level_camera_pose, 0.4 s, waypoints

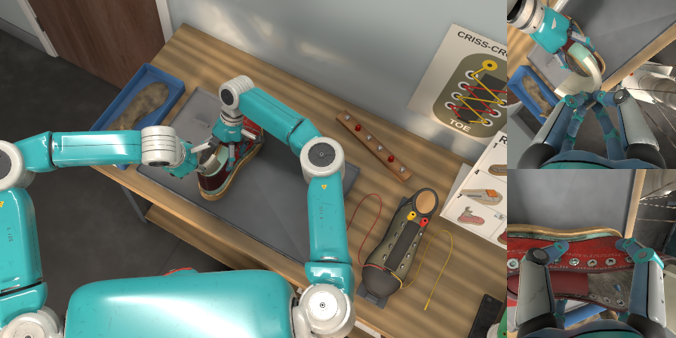R -70 1232 606, -19 93 -32, -94 -27 -21, 93, tips 0 -50 124, 52 0 123, 0 56 124, -62 0 125. L -138 1077 500, 18 95 26, 87 -3 -48, 12, tips 0 12 122, 5 0 123, 0 -14 122, -6 0 123. Base. Camera 1343, 1 91 41, 100 -1 0
R483808401481593468406473479093t500500500i500500500m500500500r500500500 L466769375518595526587497452012t500500500i500500500m500500500r500500500 B500500500

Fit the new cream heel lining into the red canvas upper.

R483808401482593467406473478079t500525496i455500488m500453491r549500495 L465771375516596521588496452000t501486492i476500483m504520488r520500487 B500500501
